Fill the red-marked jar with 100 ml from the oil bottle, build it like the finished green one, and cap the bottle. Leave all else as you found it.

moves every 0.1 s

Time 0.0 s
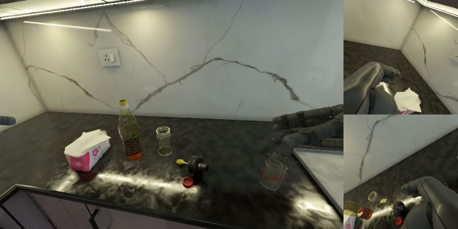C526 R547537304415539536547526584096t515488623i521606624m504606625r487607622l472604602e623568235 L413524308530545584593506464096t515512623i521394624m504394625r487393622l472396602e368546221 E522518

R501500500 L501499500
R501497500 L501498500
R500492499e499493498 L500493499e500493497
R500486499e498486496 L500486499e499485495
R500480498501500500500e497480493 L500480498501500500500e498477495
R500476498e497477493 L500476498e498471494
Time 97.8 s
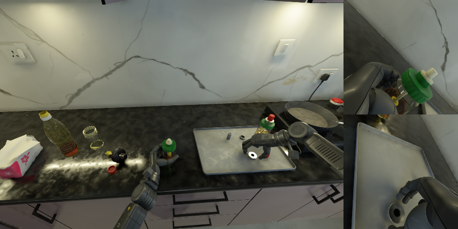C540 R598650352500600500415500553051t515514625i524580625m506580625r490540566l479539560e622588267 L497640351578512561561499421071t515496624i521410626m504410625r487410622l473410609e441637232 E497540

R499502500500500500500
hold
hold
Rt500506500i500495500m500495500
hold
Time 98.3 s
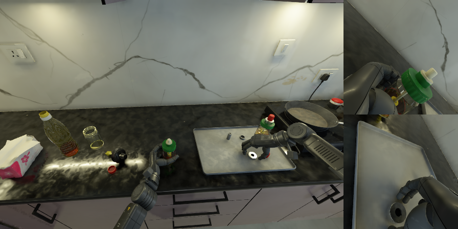C540 R597651352500600500415500553051t515514625i524580625m506580625r490540566l478539560e621589267 L497640351578512561561499421071t515496624i521410626m504410625r487410622l473410609e441637232 E497540

Ri500495500m500495500
Rt500505500i500495500m500495500
Rt500504500i500495500m500495500
Rt500504500i500495500m500495500
Rt500505500i500495500m500495500
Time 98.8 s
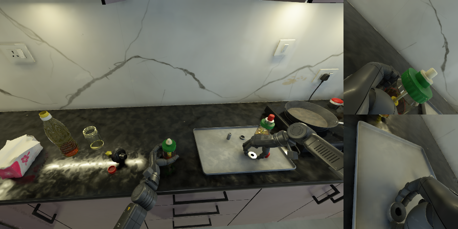C540 R597650352500600500415500553035t515521625i524572625m506572625r490540566l478539560e621589267 L497640351578512561561499421071t515496624i521410626m504410625r487410622l473410609e441637232 E497540

Rt500500499i500498500m501500500
Rt501511497i499496499m500496498r500500499l500500499
Rt502521494i499492498m500492497r500500497l501500497
Rt503529492i498488497m499488496
Rt502526492r500500497
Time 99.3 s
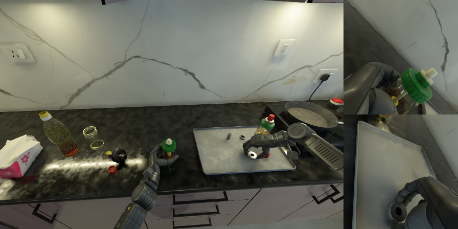C540 R597650352500600500415500553031t516524624i524570625m506570625r490540563l479539557e621589267 L497640351578512561561499421071t515496624i521410626m504410625r487410622l473410609e441637232 E497540

R499492500i498487497m500487496r500500497l501501498
R499481500l501500498e505489499
R494467499503498501500i499486496r500500497l500500498
R486457498507494502500r500501497l500500498
R474451497513488504500
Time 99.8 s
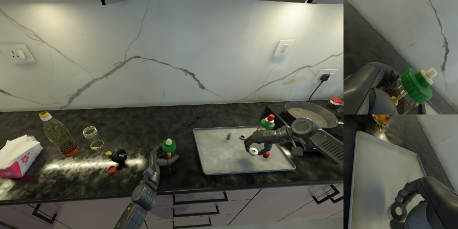C540 R595640352499600504414497550031t515524624i524570625m507570625r490540560l479540554e624584265 L497640351578513561561499421071t515496624i521410626m504410625r487410622l473410609e441637232 E497540

R462450496519483505500r500501497l500501498
R453452495523479506500
R450453495524478507500
R449456495523477507500i498487497r500501499l500501499
R446460496521475506500e494509508
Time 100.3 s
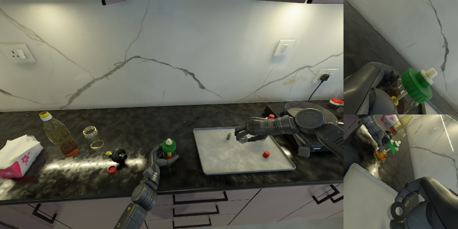C540 R574617352483592536404477514031t515524624i525570625m507570625r490541557l478541552e627582261 L497640351578512561561499421071t515496624i521410626m504410625r487410622l473410609e441637232 E497540

R441468497519473504500e487514520
R437476498515472501500r500501499l500501499e479518532
R434486499509471497500e471518543
R432494500504470493500
R432498501499470489500
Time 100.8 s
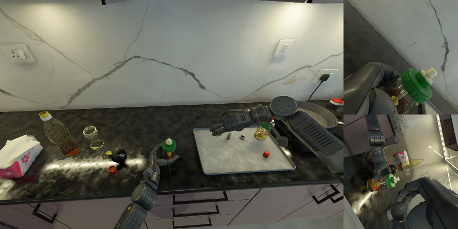C540 R543607351464583542409479464031t515524624i525570625m507570625r490543556l478542551e615589277 L497640351578512561561499421071t515496624i521410626m504410625r487410622l473410609e441637232 E497540

R435499501494472485500
R440499501492473481500
R444499501490474479500
R447499500489475478500
R449499500489477479500
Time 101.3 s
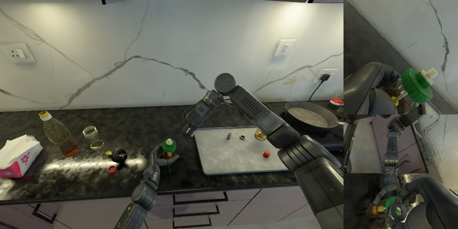C540 R515607350478596515431495427031t515524624i525570625m507570625r490543556l478542551e585583307 L497640351578512561561499421071t515496624i521410626m504410625r487410622l473410609e441637232 E497540

R452501499491479481500
R456505499492483484500e429469522
R465510498495488488500e446473513
R476512499498494494500e467482506
R487511499e485493502
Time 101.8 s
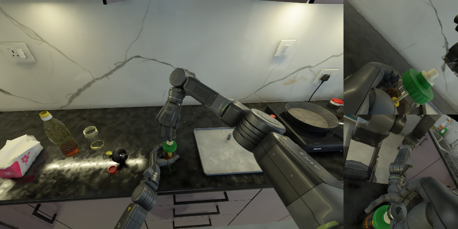C540 R498611350500600500452500412031t515524624i525570625m507570625r490543556l478542551e556570316 L497640351578512561561499421071t515496624i521410626m504410625r487410622l473410609e442637232 E497540

R495505499500500500500
R500501499
hold
hold
hold
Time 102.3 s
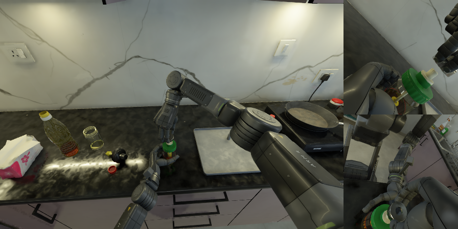C540 R496613350501600500452500412031t515524624i525570625m507570625r490543556l478542551e554570317 L497640351578512561561499421071t515496624i521410626m504410625r487410622l473410609e442637232 E497540

hold
R501499498
Rt503525492m499487495
hold
hold
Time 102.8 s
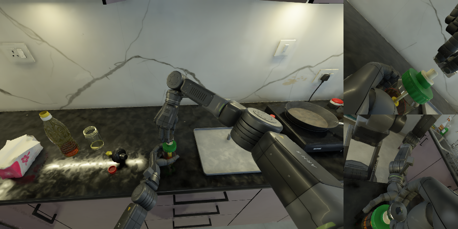C540 R496613350500600500452500412031t516524624i525570625m506570625r490543556l478542551e554570317 L497640351578512561561499421071t515496624i521410626m504410625r487410622l473410609e442637232 E497540

R500503501497501499500 L498499498501500500500
R500508502495501497500 L496499497
R500512501
R500513500 L498499498
R500513499
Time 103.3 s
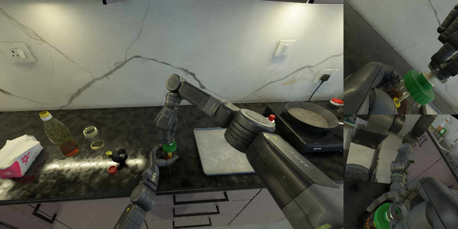C540 R496617350503600495451497413031t516524624i525570625m506570625r490543556l478542551e550571316 L496640351578512561561500421071t515496624i521410626m504410625r487410622l473410609e442637231 E497540

R501512499
R501510499
R500508499
hold
hold
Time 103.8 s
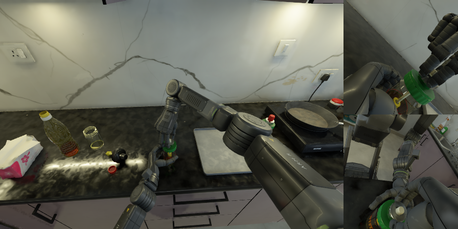C540 R496622350503600495451497413031t516524624i525570625m506570625r490543556l478542551e549573316 L496640350578512561561500421071t515496624i521410626m504410625r487410622l473410609e442637231 E497540

hold
Lt500494500i500504500m500505500r500504500l500504500
Ll500504500
Lt500494500i500504500m500505500r500504500l500503500
Lt500495500i500504500m500505500r500505500l499499499
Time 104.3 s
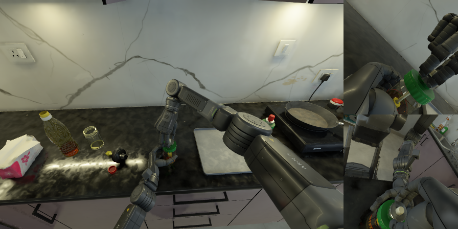C540 R496622350503600495451497413031t516524624i525570625m506570625r490543556l478542551e549573316 L496640350578512561561500421061t515491624i521414626m504415625r487413622l474417611e442637231 E497540

Lt500495500i500504500m500505500l499497498
Lt500500501i500504500m500505500r500505500l499496498
Lt500501500i500505500m500505500r500505500l499492498
Rt501525493i497486496 Li500505500m500500499r500505500
Li500505500m500499500r500499500
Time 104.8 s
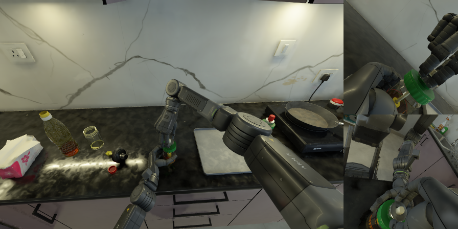C540 R496622350503600495451497413031t516524624i524570625m506570625r490543556l478542551e549573316 L496640351578512561561500421055t515491624i521420626m504420625r487419622l473412610e442637231 E497540

R501500499 Li500502500
Lt500489500i500504500m500504500r500502499
Lt501478498i500510499m500507499r500503499
Lt502470495i499515497m500509498r500504499l500501500
Lt502472495r500504500
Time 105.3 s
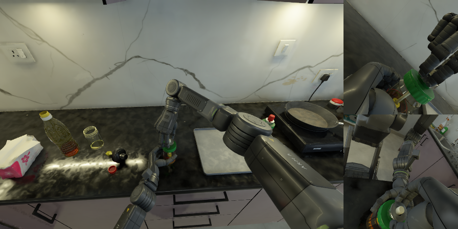C540 R496622350503600495451497413031t515524624i523570625m506570625r490543556l478542551e549573316 L496640350578512561561500421052t515488624i521422626m504421625r487419621l473410609e442637231 E497540

R501501499500509500500 Lt501472495i499516497m500509499
R501501499500526500500 Li500516497m501509498l500502501
R502501500500542500500e553516494
R503501500500552500500
R503501499500557500500 Ll500499500
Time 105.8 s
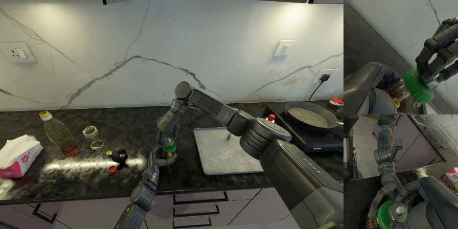C540 R496622350501600495418498443031t515524624i523570625m506570625r490543556l478542551e565578314 L496640351578512561561500421051t515488624i521422625m504421625r487420622l473413610e442637231 E497540

R502501498500558501500
R501501498500557501500e552507481
R501501498500554501500
R501501498500552501500e530503486
R500501498500550501500
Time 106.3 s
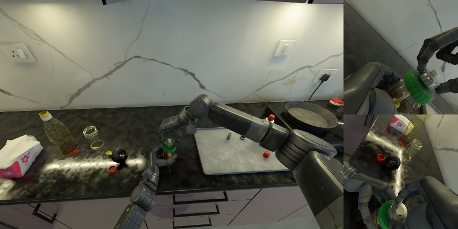C540 R496622350496600496405498531031t515524624i523570625m506570625r490543556l478542551e587581306 L496640351578512561561500421051t515488624i521422625m504421625r487420622l473412610e441637231 E497540

R500501498500549500500
R499501498500550500500
R499501499500553500500
R499501499501557500500
R499501499501558500500
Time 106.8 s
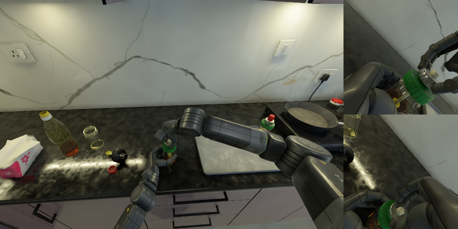C540 R496622350494600500461498592031t515524624i523570625m506570625r490543556l478542551e584586306 L496640351578512561561500421051t515488624i521422625m504421625r487420622l473412610e441637231 E497540

R499501499501558499500
R499500500500559499500
R499500499500553499500e449502510
R499501499500544499500e461487512
R500500499501528499500e476483510
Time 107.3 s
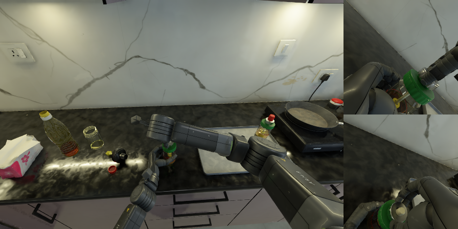C540 R496622350496600504546498589031t515524624i523569625m506570625r490543556l478542551e562589310 L496640351578512561561500421051t515488624i521422625m504421625r487420622l473412610e442637231 E497540

R501500499500514499500
Lt502471494
R501500500500501500500
hold
Rt501517496i499491498m500492498
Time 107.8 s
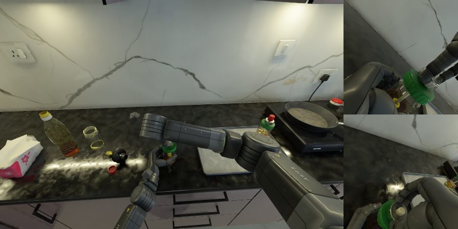C540 R496622350497600505557498582031t515524624i523569625m506570625r490543556l478542551e559587311 L496640351578512561561500421051t515488624i521422625m504421625r487420622l473412610e442637231 E497540

R500500499t500504500i500498500m500498500e501496502
Rt500499500i500501500m500501500e501494503
Rt500499500i500502500m500501500
Rt500499500i500502500m500502500
Rt500498500i500502500m500502500
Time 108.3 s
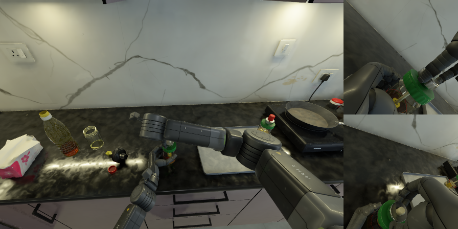C540 R496622350497600505557497582035t515522625i524572625m506572625r490543556l478542551e560585312 L496640350578512561561500421051t515488624i521422625m504421625r487420622l473412610e441637231 E497540

Rt500493500i500507500m500507500r500499502l500499501
Rr500497503l501498505
Rt500496500i500504500m500504500r500498506l500498503
Rr500499504l501498506
Rr500500503
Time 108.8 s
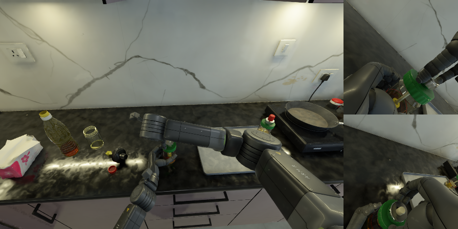C540 R496622350497600505557497582048t514515625i524578625m506578625r490540561l478540555e560585312 L496640350578512561561500421051t515488624i521422625m504421625r487420622l473412610e441637231 E497540

R500498499m501500500r500500502l501499504e501496501
R500498500500495500500r500500502e506487504
R501498500500479500500r500500502l500500502e523478505
R502499499500463500500r500500502
R502499498500451500500r500500502
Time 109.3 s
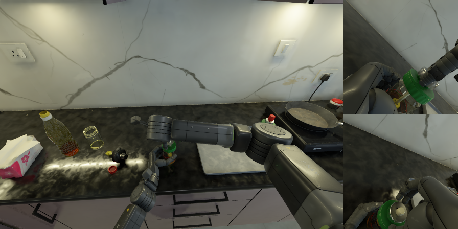C540 R496622350497600504535497594048t514516625i524578625m507578625r490540564l479539559e568579313 L496640350578512561561500421051t515488624i521422625m504421625r487420622l473412610e442637231 E497540

R502499499500446500500r500500502
R501499500500443501500
R501498500500443501500
R500498500500445501500 Lt502471495m499508499r501504499
R500498500500448501500e521480495
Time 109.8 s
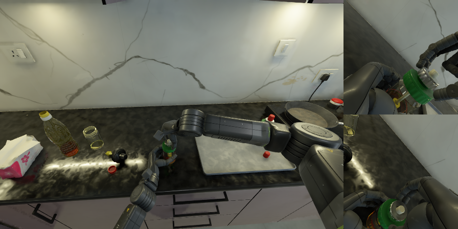C540 R496622349495600499447498585048t514516625i524578625m507578625r490540566l479539560e588575308 L496640351578512561561500421051t515488624i521422625m504421625r487420622l473412610e441637231 E497540

R499499500500453501500e512474500
R500497502500458501500e503477503
R499498502500460501500
R499498501500459501500
R499499500500457501500
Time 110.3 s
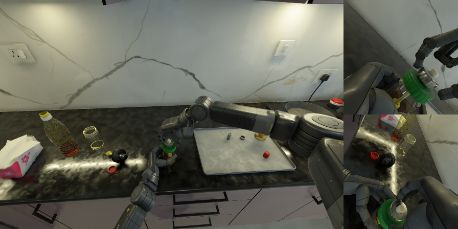C540 R497622350497600496404498527048t514516625i524578625m507578625r490540566l479539560e589569309 L496640351578512561561500421051t516488625i521422625m503421625r488420621l473412610e442637231 E497540

R499499500500453501500
R498499500500448501500
R497499499500445500500
R497499500501443500500e438494515
R498499499501446500500
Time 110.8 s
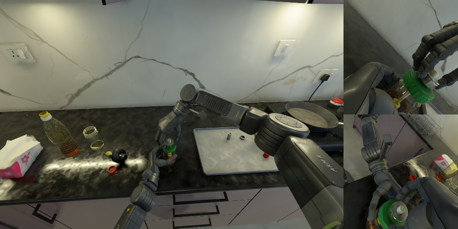C540 R496622350500600494417497445048t514516625i524578625m507578625r490540566l479539560e568572315 L496640350578512561561500421051t516488625i521422625m503421625r488420621l473412610e442637231 E497540

R499498499500454500500
R499498499500467499500
R500498500501483499500
hold
R502499499
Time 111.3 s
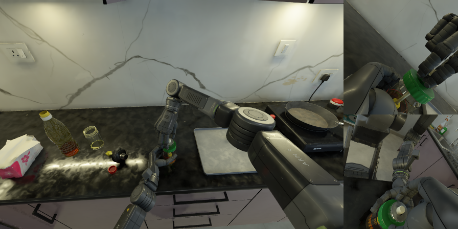C540 R496622350503600495451497413048t514516625i524578625m507578625r490540566l479539560e550569317 L496640350578512561561500421051t516488625i521422625m503422625r488420621l473412610e442637231 E497540

Lt500471494m501508498r500503500
R500499499500500500500
hold
hold
R499499498503500501500t501503500i500498500m500498500
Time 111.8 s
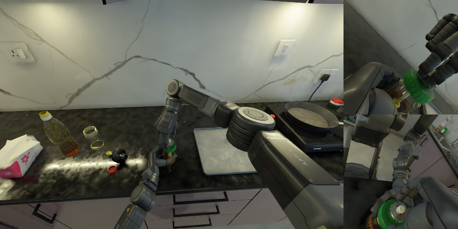C540 R496622350503600495451497413048t514516625i524578625m507578625r490540566l479539560e550569317 L496640350578512561561500421051t515488624i521422625m504421625r488420621l473412610e442637231 E497540

R499498497505500502500t501506500i500495500m500495500
R500498498505500502500
Rt500505500i500495500m500495500
R500498499500500501500t500505500i500495500m500495500
Rm500495500
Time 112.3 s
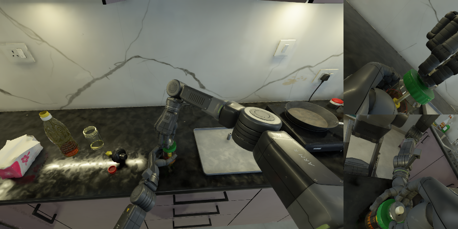C540 R496622350500600500451500413035t515522625i524572625m507572625r490540566l479539560e554569317 L496640350578512561561500421051t515488624i521422625m504421625r488420621l473412610e441637231 E497540

Rt500501500i499500500m499500500
R500499499500503500500t501511497i499496499m499496498r500500499l500500499
R500499499500517500500t502522494i499491498m499492497r500500497l501500497e521500499
R500499499501534500500t502528491i499487497m500487496
R501499499501547500500t502526492i499486497r500500497
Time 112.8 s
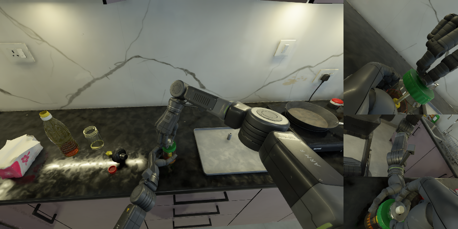C540 R496622350501600500434500425031t515525624i524571625m506571625r490540564l479539558e562569316 L496640350578512561561500421051t515488624i521422625m504421625r488420621l473412610e442637231 E497540

R501499499500554500500i498485496m500486496r500500497l501500497
R501498499500556500500e555499486
R500498499500556500500t502526492m500487496r500500497
R500498499501551501500r500500497l500500498
R499498499501547501500
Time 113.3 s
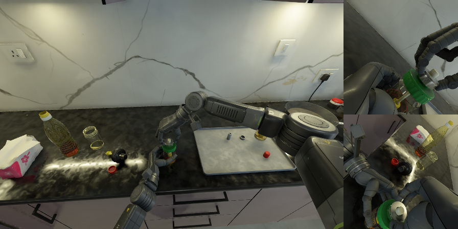C540 R496622350501600499400501504031t515524624i524570625m506570625r491540560l479539554e584569311 L496640351579512561561500421051t516488624i521422625m504421625r488420621l473412610e441637231 E497540

R499498499501544500500
R499498499500543500500i498487497r499501498l500501498
R499499499500543500500
R499499499500545500500
R499498499500548500500
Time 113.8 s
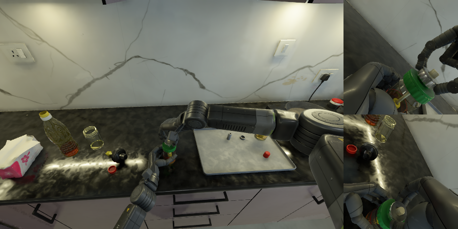C540 R496622350500600500427501569031t515524624i524570625m507570625r490541557l479540552e588565310 L496640350578512561561500421051t516488624i521422625m504421625r488420621l473412610e441637231 E497540

R499498500500552500500r500502499l500501499
R499499500500556500500
R499499500500558499500
R499498500500558499500e450509512
R499499499500555499500
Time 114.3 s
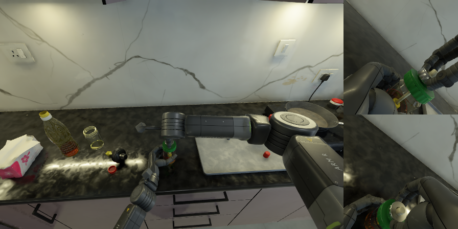C540 R496622350499600500510500600031t515524624i524570625m507570625r490542556l478541551e572571314 L496640351578512561561500421051t516488624i521422625m504421625r488420621l473412610e441637231 E497540

R499499499500547499500e455502507
R500499499500535499500e467495505
R500498499500519499500
hold
hold
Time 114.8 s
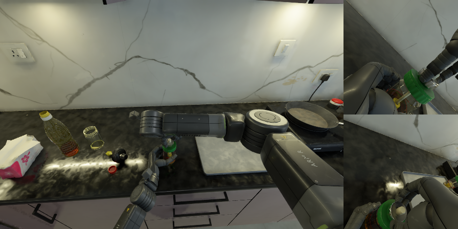C540 R496622350500600500557499582031t515524624i524570625m507570625r490542556l478541551e560571316 L496640350578512561561500421051t516488624i521422625m504421625r488420621l473412610e442637231 E497540

hold
hold
Rt503523493i499489497m499489496l500501500
Rt501510498i499495499m500495499e501495501
Rt500499500i500501500m500501500l500499500
